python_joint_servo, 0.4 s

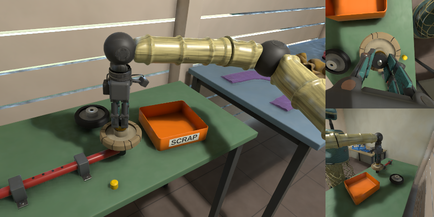R joints 102 44 85 96 99 93 -167, 788 -200 162, 1 0 -100, -62 78 -1, 34. Torso joints 577. Camera 347 275 628, 43 -72 -54, -82 -56 9
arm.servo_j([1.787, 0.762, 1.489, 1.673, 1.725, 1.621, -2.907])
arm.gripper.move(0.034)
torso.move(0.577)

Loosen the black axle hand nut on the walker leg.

arm.servo_j([1.793, 0.760, 1.488, 1.666, 1.733, 1.627, -2.855])
arm.gripper.move(0.047)
